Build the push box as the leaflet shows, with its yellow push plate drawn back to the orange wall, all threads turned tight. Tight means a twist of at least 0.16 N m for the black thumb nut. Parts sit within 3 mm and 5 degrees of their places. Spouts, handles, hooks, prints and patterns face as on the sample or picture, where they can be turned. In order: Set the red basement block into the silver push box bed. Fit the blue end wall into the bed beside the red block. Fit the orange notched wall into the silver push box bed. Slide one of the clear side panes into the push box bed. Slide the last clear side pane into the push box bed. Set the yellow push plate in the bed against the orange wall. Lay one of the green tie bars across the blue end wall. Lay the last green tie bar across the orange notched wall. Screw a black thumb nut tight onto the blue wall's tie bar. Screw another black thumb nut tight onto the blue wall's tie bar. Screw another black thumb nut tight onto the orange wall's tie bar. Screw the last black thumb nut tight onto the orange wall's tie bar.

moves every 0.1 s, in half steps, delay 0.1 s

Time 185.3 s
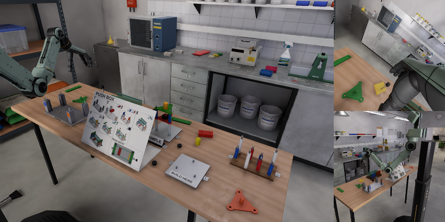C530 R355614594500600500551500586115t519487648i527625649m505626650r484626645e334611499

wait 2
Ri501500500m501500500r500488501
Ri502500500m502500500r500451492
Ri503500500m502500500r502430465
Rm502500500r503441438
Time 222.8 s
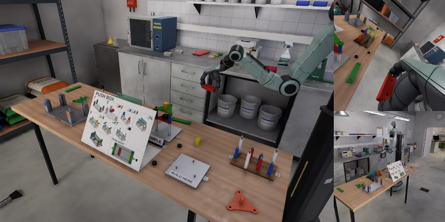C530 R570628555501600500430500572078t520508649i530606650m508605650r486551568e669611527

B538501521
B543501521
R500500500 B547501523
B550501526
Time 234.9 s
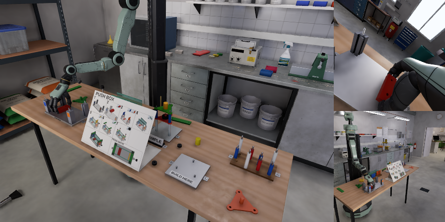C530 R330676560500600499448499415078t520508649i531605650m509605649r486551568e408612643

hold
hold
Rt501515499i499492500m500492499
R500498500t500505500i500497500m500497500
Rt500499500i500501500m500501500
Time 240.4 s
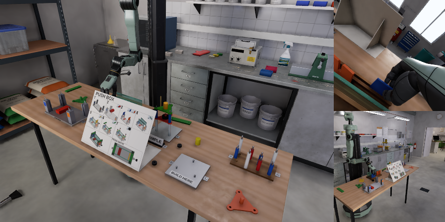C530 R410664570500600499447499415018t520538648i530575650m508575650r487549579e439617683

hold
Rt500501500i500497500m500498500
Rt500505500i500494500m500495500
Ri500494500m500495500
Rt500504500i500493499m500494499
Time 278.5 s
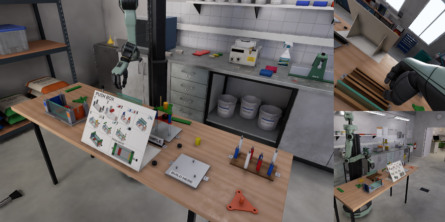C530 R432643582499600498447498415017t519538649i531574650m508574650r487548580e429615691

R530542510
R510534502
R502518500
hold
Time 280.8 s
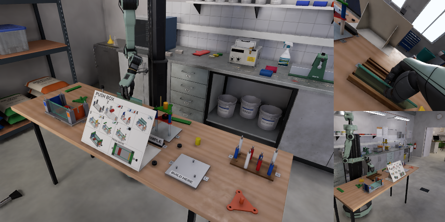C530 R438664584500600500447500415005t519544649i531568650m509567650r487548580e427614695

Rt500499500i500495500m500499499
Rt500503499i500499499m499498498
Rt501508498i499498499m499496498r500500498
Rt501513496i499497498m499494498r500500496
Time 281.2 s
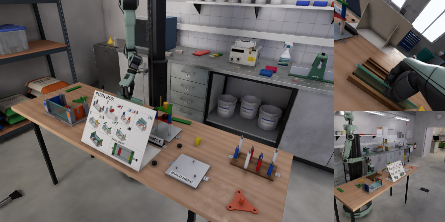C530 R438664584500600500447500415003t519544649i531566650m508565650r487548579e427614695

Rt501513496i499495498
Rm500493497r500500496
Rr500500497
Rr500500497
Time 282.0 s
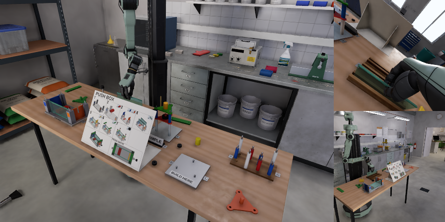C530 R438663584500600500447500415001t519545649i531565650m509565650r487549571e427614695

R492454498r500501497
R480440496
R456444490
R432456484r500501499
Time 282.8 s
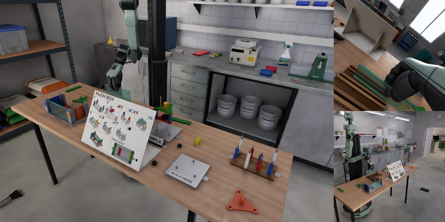C530 R417645579501600500447501415001t519545649i531566650m509565650r487551567e437615689

R414474482
R408474480
R404472478
R404472478
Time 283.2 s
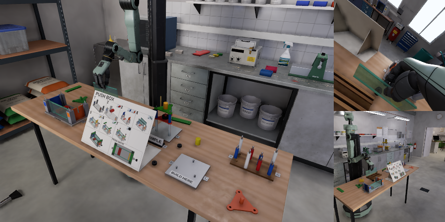C530 R395639574501600500447501415001t519545649i531566650m509565650r487551567e439618673

R404474478
R404472480
R404472480
R404474478
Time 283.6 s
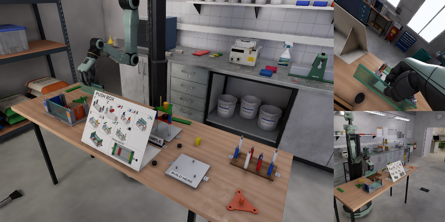C530 R373633570501600500447500415001t519545649i531566650m509565650r487551567e429618658

R404476478
R404478478
R408488480
R430516484
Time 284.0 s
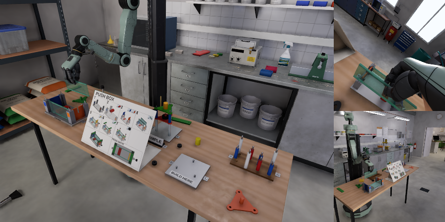C530 R354629565501600500447501415001t519545649i531566650m509565650r487551567e419615648

R454542488
R480548494500500502500
R498536500
R504520500
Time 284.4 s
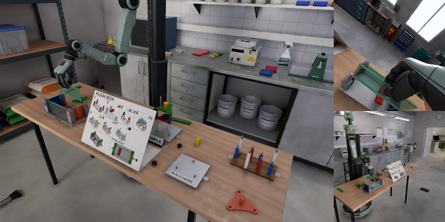C530 R345637563501600501447501415001t519545649i531566650m509565650r487551567e414614645

R502506500
hold
hold
hold
hold
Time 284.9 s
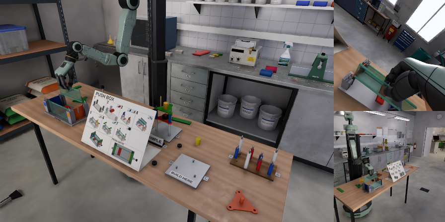C530 R345638563500600500447501415001t519545649i531566650m509565650r487551567e414614646

hold
R502502500500500502500
R502506500498498504500
R500506500498498504500
R500504502500498504500
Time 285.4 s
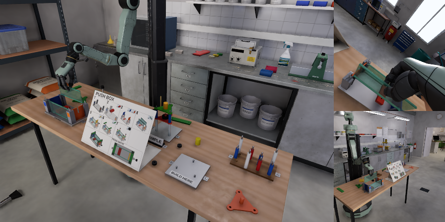C530 R345639563499600500448499415001t519545649i531566650m509565650r487551567e415615647

R502506500
R500508500
R500510500
R500510500
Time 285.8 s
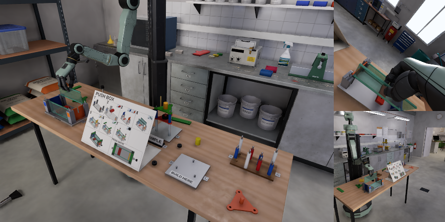C530 R345641563497600500448498414001t519545649i531566650m509565650r487551567e416615647

R500512500
R500512502
R500508502
hold
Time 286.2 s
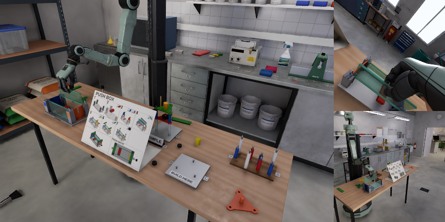C530 R345643563497600500448498414001t519545649i531566650m509565650r487551567e417615648

hold
hold
R500514500
R500530500
R500542500
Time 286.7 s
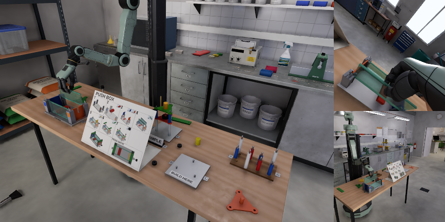C530 R345646563497600500448499414001t519545649i531566650m509565650r487551567e418615649

R500546500
R500548500
R500546500
R502536500
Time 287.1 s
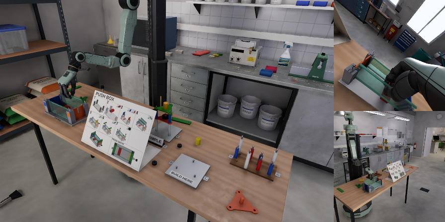C530 R345655563497600500448499414001t519545649i531566650m509565650r487551567e419616650

R502524500
R500514500
R500510500
R500506500
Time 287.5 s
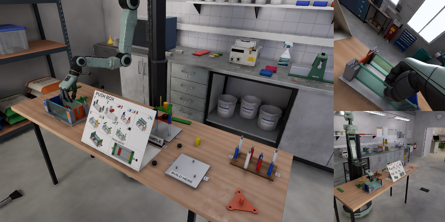C530 R345662563497600500448499414001t519545649i531566650m509565650r487551567e420616651

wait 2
Rt500506498i499498499m499497499
R500500500t500501500i500499500m500499500
R500498500t500499500i500501500m500501500
hold
R500498500t500499500i500501500m500501500
Ri500502500m500501500
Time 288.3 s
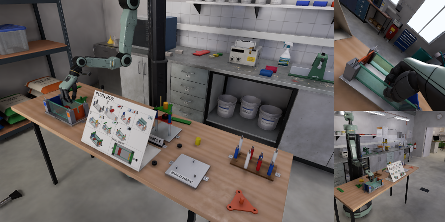C530 R345662563497600500448498414005t519543649i531567650m509567651r487551567e420616651

Rt500495500i500505500m500505500r500500501
Rm500506499r500498506
Rt500498499r500499506
Rr500499506
R500492500t500501500r500499506
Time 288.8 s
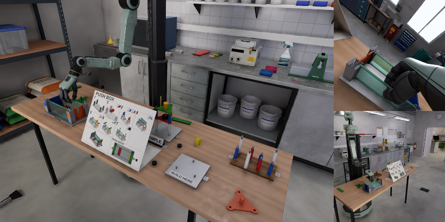C530 R345662563497600500448498414014t519539649i531572650m509572650r487550572e420616651

R500480500r500499505
R500466502r500499504
R500456502
R500456500
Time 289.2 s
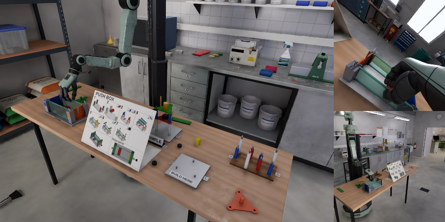C530 R345656563497600500448498414013t519540649i531572650m509573650r487549579e419616650

R500466500500500500500
R500480500
hold
hold
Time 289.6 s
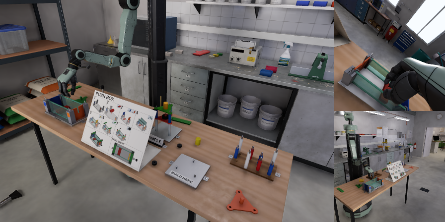C530 R345650563497600500448498414013t519540649i531572650m509573650r487548579e419616649

hold
Rt500498500i499503501m499499500
Rt500488503i499516504m498491493
Rt500469503i497533503m498479471
Rt500456500i494542499m500482454
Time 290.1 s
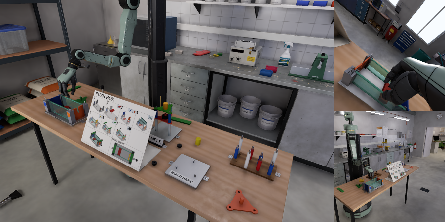C530 R345650563497600500448498414023t519533651i530583653m507566645r487548579e418616649

Rt501460496i491536495m501491453
Rm501499473
Ri495508497
Rt500497499m500501495
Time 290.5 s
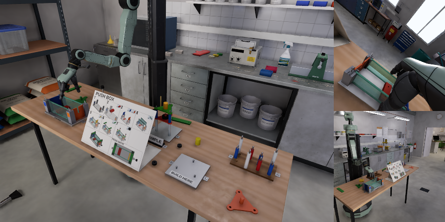C530 R345650563497600500448498414081t520488648i521625649m508552593r487548579e418616649

hold
R498496510500498500500t500503501i500497501
R496490528500494500500t500506501i500494501
R494482552500488500500t500509501i500492501
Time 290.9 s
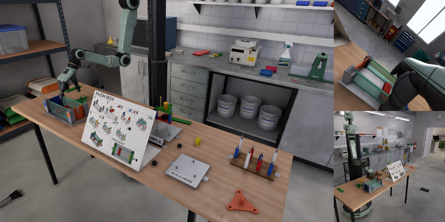C530 R345649566497600500450498413077t520490648i520620650m508553589r487548579e419616651

R492476574500484498500t499511500i499491500
R490470588500480498500t499511500i499491500
R490468596502478498500t500511500i500490500
R490468598502478498500t500510500i500490500
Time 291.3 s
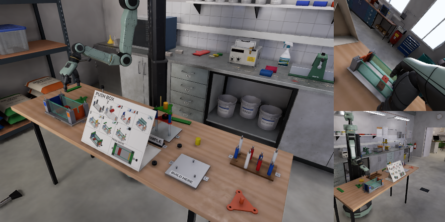C530 R343642585497600499463498407057t519504649i519607650m508553589r487548579e420617656

R488468598502480496500t500511500i500491500
R488470596502480496500t500511500i500491500
R488470590502480498500t500510500i500490500
R490476574504484498500t500510500i500489500
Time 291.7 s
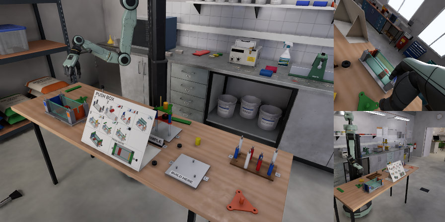C530 R341636606499600498478498402038t519517649i519595650m508553589r487548579e417617660

R494482552504488498500t500509500i500494500
R498490530502492498500t500508500i500494500
R498496512t500502500i500496500
Rt500499500
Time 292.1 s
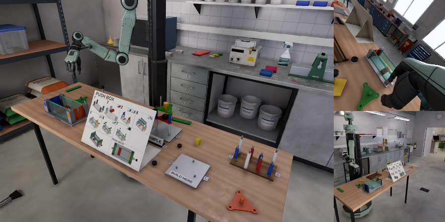C530 R340633614499600499484499401025t519526649i520588651m508553589r487548579e415616661

Rt500503499i500493499m500500499r500500499
Rt500502500i500499500m500500501r500500501
Rm500500501 B497500502
Ri500502500r500500501 B487500507
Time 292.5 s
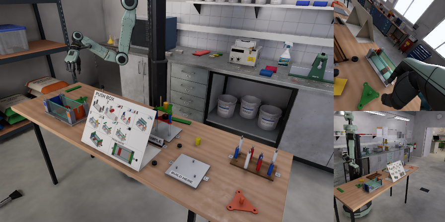C530 R340633614500600500484500401022t519527648i520584650m508552589r487548580e414616661

B473500514
B461499521
R512494502 B454499526
B451499527
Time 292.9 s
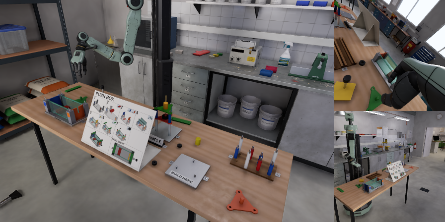C530 R359633611500600500490500400023t519527649i520585650m508553590r487548580e430616663

R500500500 B452499526
B457499523
B467499517
B480500510
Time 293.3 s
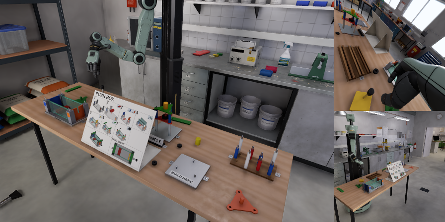C530 R380633611500600500497500400023t519527649i520585650m508553590r487548580e446616666

hold
R492504498
hold
hold
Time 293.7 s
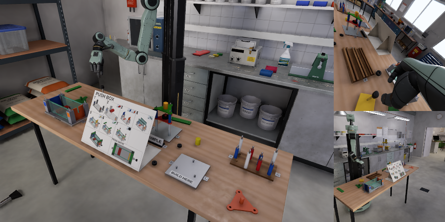C530 R383633610500600500498500400023t519527649i520585650m508553590r487548580e450616668

hold
R512502504
R514514506
R508530504
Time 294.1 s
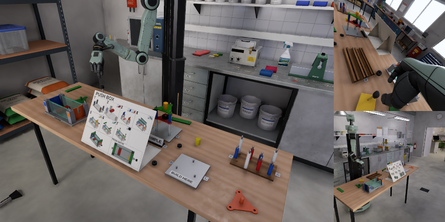C530 R385634611500600500498500400023t519527649i520585650m508553590r487548580e452616668

R502542500
R502538500
R502524500
R502512500
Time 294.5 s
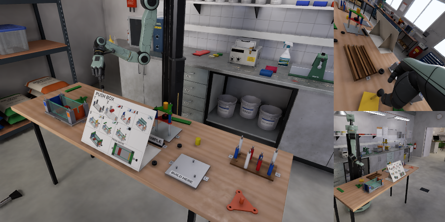C530 R386642611500600500498500400023t519527649i520585650m508553590r487548580e456617670

R500504500
hold
hold
hold
hold
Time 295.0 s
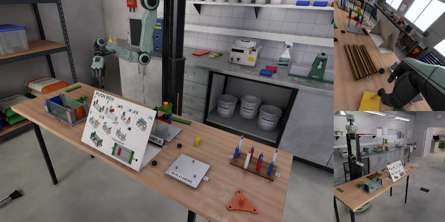C530 R386643611500600500498500400023t519527649i520585650m508553590r487548580e456617670

hold
R496520498
R494540498502500500500
R496546498
R498544498
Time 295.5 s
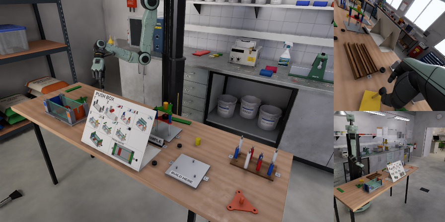C530 R385647611500600500498500400023t519527649i520585650m508553590r487548580e457617670

R500536500
R500524500
R500512502
hold
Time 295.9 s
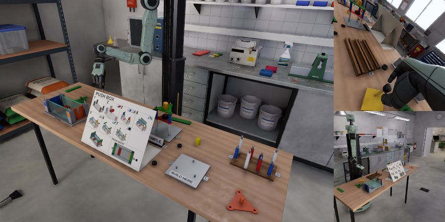C530 R385655611500600501498501400023t519527649i520585650m508553590r487548580e458617671

R500500500
hold
Rt500502500i500498500
Rt500506500i500494500
Rt500509500i501491500
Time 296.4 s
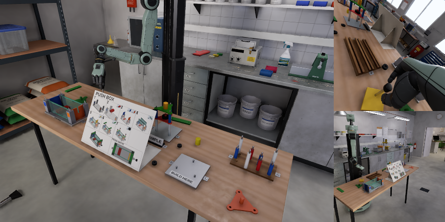C530 R385655611500600500498500400019t519529649i520583650m508553590r487548580e459617671

Rt500511500i501489500
Rt500505500i500494500
Rt500500499i500498500
Rt501508497i501491497m500500498r500500498
Rt502517495i503483494m500499496r500500496
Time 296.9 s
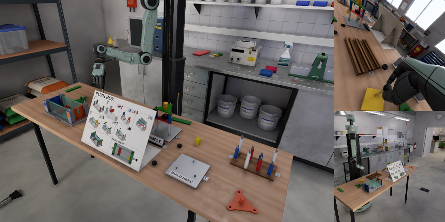C530 R385655611500600500498500400009t519536648i521575650m508553589r487548580e459617671

Rt502523493i504478492
Rm500500496r500500496
Rt502523493m500500496r500500497
Rm500500496r500500497
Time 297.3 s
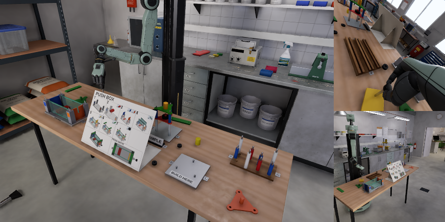C530 R385655611500600500498500400007t519537648i522574650m508552584r487549575e459617671

Rt503522493i503479492m500500496r500500497
R500498500
R500494500500506500500m500500496r500501497
R500492498498512500500
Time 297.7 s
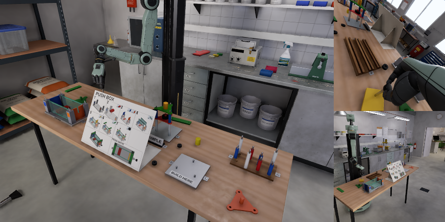C530 R385655611500600500496500400007t519537648i522574650m508552580r487549571e459617671

R500494500498520500500m500501497r500501497
R500498500500528500500
R502500500500534500500m500501498r500501498
R502500500500536502500
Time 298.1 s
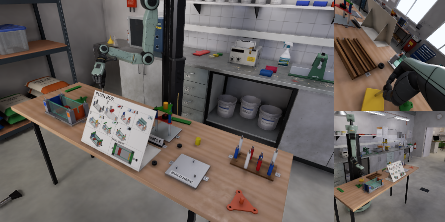C530 R385654611500600500476500403007t519537648i522574650m508553577r487550568e464618673

R500498500500534502500t504522493m500501499r500502499
R500498500500534500500
R500500500500536500500
R500500500500536502500
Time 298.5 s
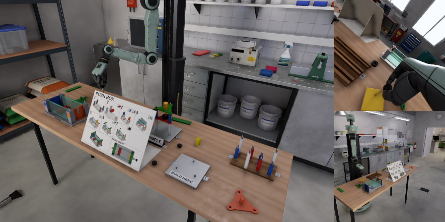C530 R385654611500600500450500413008t520537648i522574650m508554576r487552567e471618675

R500500502500534502500
R500498500500534500500
R502500500500534500500
R500500500500536500500
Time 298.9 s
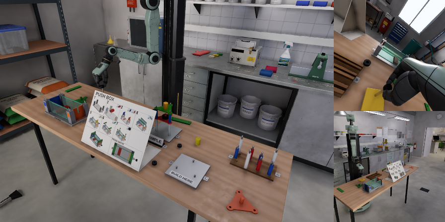C530 R385654611500600500431500428008t520537648i522574650m508554576r487552567e474618677

R500500500500536500500
R500500500500534502500
R502500500500534500500
R502498500500536500500
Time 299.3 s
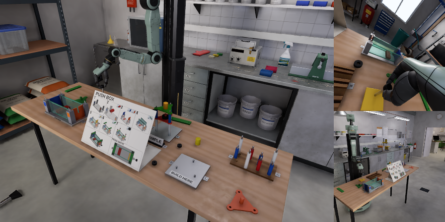C530 R385654611500600499412500452008t520537648i522574650m508554576r487552567e476618679

R500498500500536500500
R500500500500534500500
R500500500502534500500
R500500500502536500500
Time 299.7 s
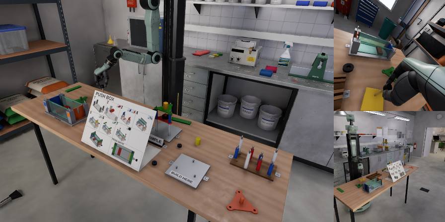C530 R385654611500600500403499474008t520537648i522574650m508554576r487552567e476618680

R500500498500536500500
R500498498500534500500
R500498500500534500500
R500500500500534500500
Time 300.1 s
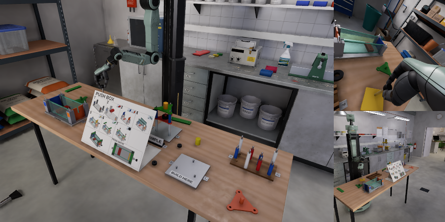C530 R385654611499600500400499501008t520537648i522574650m508554576r487552567e472618677

R500500500500534500500
R500500500500534498500
R500500500502530498500
R500500498502522500500
